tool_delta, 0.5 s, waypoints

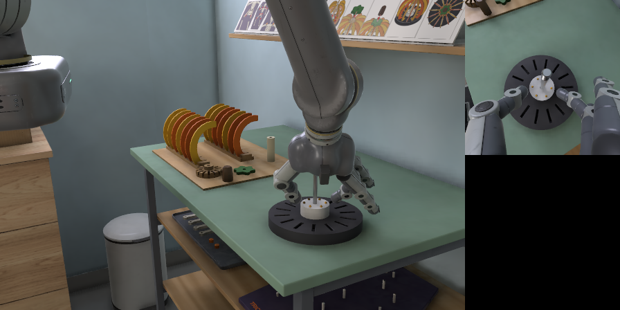R 149 345 866, 4 84 55, 100 -1 -6, 55, tips 0 -41 175, 30 103 173, 0 38 178, -30 103 173. Base. Camera 414, -1 29 96, 100 3 0

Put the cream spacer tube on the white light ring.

R500500494500500500512t500495500i500521485m500505500r500521485 B500500500
